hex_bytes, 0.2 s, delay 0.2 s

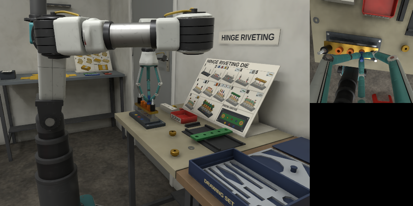R -25 244 951, 1 100 3, 8 3 -100, 5, tips 0 -8 199, 8 5 199, -9 6 199. Base. Camera 356, 0 27 96, 100 0 0

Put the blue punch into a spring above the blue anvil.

800800800800800800F6B8007CA80D84E82781A7B282781A800800800
